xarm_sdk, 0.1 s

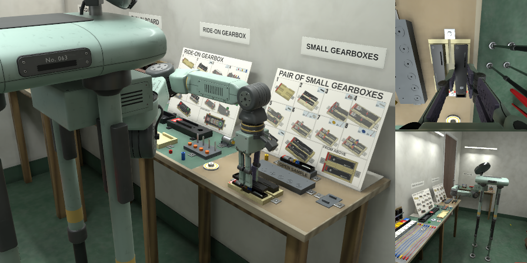R 537 -115 55, 0 0 -100, -100 0 0, 24. Base. Camera -261 -836 628, 59 71 -37, 77 -64 -1
arm.set_servo_cartesian([537.2, -115.4, 55.1, 179.9, -0.1, -90.3])
arm.set_gripper_position(169)
base.move(0.0, 0.0, 0.0)

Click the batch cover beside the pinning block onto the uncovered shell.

arm.set_servo_cartesian([537.8, -114.6, 51.6, 179.9, -0.1, -89.8])
arm.set_gripper_position(106)
base.move(0.0, 0.2, 0.0)
